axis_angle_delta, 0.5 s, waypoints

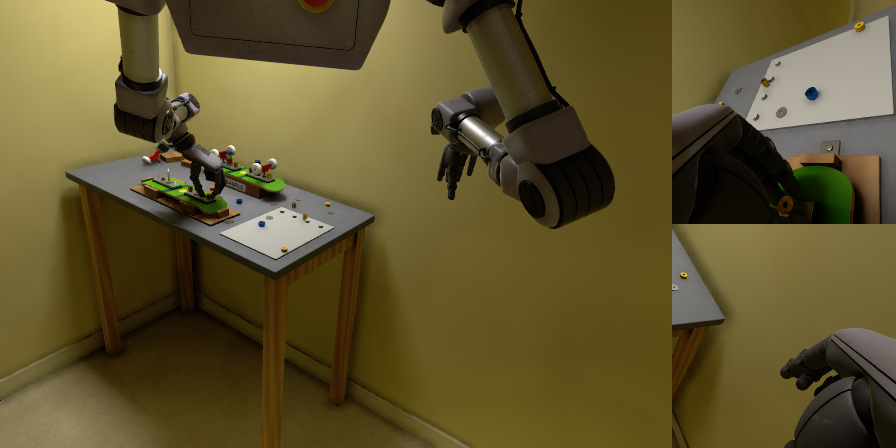R 307 -329 1006, 0 0 -100, 100 0 0, 96, tips 15 -12 123, 26 105 124, 5 106 125, -16 106 122, -40 102 103. L 482 296 845, 0 0 -100, -14 99 0, 15, tips 14 -31 124, 22 -62 125, 5 -62 125, -11 -40 66, -27 -37 60. Base. Camera -693 -130 1348, 90 4 -43, 9 -99 8

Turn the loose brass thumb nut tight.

right position: 0.0 0.0 0.0; rotation: -0.92 -0.39 -0.01 0.1
left position: 0.0 -0.2 0.0; rotation: -0.01 0.00 1.00 56.3; gripper: 1.6; thumb: 0.1 0.0 0.0; index: 0.0 0.0 0.0; middle: 0.0 0.0 0.0; ring: 0.0 0.0 0.0; little: 0.0 0.0 0.0
base: 0.0 0.0 0.0
